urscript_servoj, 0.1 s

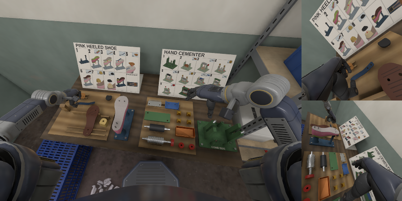R joints 82 57 -76 130 72 -84 -2, 362 -203 251, 0 0 -100, 76 64 0, 96, tips 15 -12 123, 21 106 124, 4 106 125, -13 107 122, -28 104 102. L joints 80 68 -106 77 64 -33 6, 507 450 57, 0 5 -100, -100 1 0, 14, tips 17 -27 107, 17 -67 108, 6 -44 74, -10 -40 66, -22 -39 60. Torso joints 649. Base. Head 0 57. Camera 103 1 697, 54 0 -84, 0 -100 0
servoj([1.4394, 0.9900, -1.3235, 2.2680, 1.2510, -1.4620, -0.0360]) # right
rq_move(0) # right
set_thumb([0.015, -0.012, 0.123]) # right
set_index([0.021, 0.106, 0.124]) # right
set_middle([0.004, 0.106, 0.125]) # right
set_ring([-0.013, 0.107, 0.122]) # right
set_little([-0.028, 0.104, 0.102]) # right
servoj([1.3974, 1.1858, -1.8578, 1.3388, 1.1117, -0.5838, 0.1125]) # left
rq_move(219) # left
set_thumb([0.017, -0.027, 0.107]) # left
set_index([0.017, -0.067, 0.108]) # left
set_middle([0.006, -0.044, 0.074]) # left
set_ring([-0.010, -0.040, 0.066]) # left
set_little([-0.022, -0.039, 0.060]) # left
set_torso([0.649])
set_base([0.000, 0.000, 0.0000])
set_head([0.0006, 0.9938])

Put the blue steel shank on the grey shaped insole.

servoj([1.3904, 1.1808, -1.8570, 1.3339, 1.1039, -0.5833, 0.1186]) # left
rq_move(218) # left
set_thumb([0.017, -0.026, 0.107]) # left
set_ring([-0.010, -0.040, 0.067]) # left
set_little([-0.021, -0.039, 0.060]) # left
set_base([0.000, 0.000, -0.0001])
